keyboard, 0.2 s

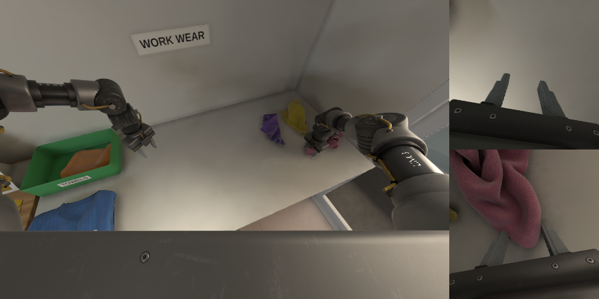R 502 728 487, 19 98 9, 43 0 -90, 58. L -343 566 378, 0 100 -1, 50 0 87, 50. Base. Head 0 56. Camera 746, 0 83 56, 100 0 0

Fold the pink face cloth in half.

R> x10
